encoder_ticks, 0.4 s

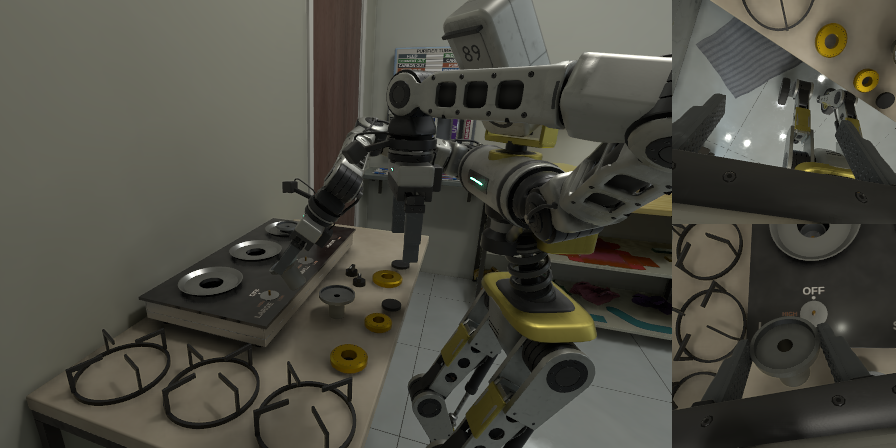R joints 105 -4 -106 81 -108 77 95, 521 79 192, 57 -6 -82, -11 -99 0, 65. L joints -15 122 41 124 -52 90 -131, 308 260 315, 0 0 -100, 0 -100 0, 110. Torso joints 400. Base. Camera 407 796 517, 1 -95 -32, -100 -2 2
3244,2002,841,2967,819,2923,3134,65,1875,3433,2513,3456,1453,3071,561,110,400,0,0,2048

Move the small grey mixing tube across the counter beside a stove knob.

3269,2171,835,3038,821,2888,3039,56,1875,3433,2512,3457,1452,3070,562,110,401,0,0,2048
